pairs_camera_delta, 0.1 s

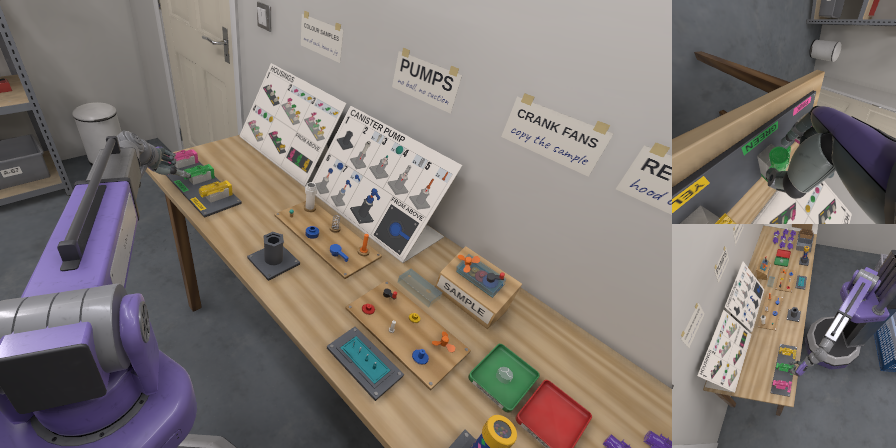R -478 -156 1227, 70 24 68, -65 -19 74, 19, tips 16 20 122, 15 75 123, 7 34 77, -8 30 72, -18 31 62. Base. Camera 745, 10 -77 -63

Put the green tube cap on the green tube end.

position x=-1 y=+0 z=-2 grip=-1 thumb thumb_x=-1 thumb_y=+1 thumb_z=+0 index index_x=-1 index_y=+0 index_z=+0 middle middle_x=-1 middle_y=+2 middle_z=+8 ring ring_x=-1 ring_y=+1 ring_z=+6 little little_x=+0 little_y=+2 little_z=+7 | base forward=+0 left=+0 turn_left=+0.0
